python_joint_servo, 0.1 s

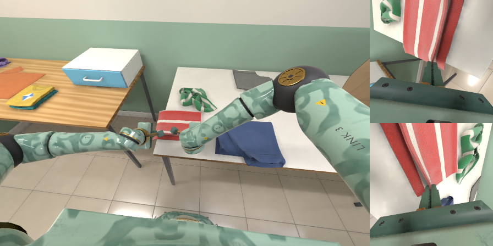R joints 101 -4 -135 98 -160 81 15, 503 -15 47, 66 -9 -74, 75 2 67, 3. L joints 60 53 -89 120 34 -74 16, 483 196 44, 65 -10 -75, -76 -1 -65, 3. Torso joints 314. Base. Head 6 51. Camera 151 8 564, 62 6 -78, 10 -100 0
right.servo_j([1.762, -0.074, -2.361, 1.711, -2.787, 1.421, 0.258])
right.gripper.move(0.003)
left.servo_j([1.047, 0.918, -1.559, 2.101, 0.586, -1.289, 0.272])
left.gripper.move(0.003)
torso.move(0.314)
base.move(0.000, 0.000, 0.000)
head.move(0.097, 0.898)

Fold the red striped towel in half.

right.servo_j([1.737, -0.094, -2.389, 1.715, -2.843, 1.451, 0.305])
right.gripper.move(0.001)
left.servo_j([1.030, 0.923, -1.592, 2.102, 0.508, -1.269, 0.317])
left.gripper.move(0.000)
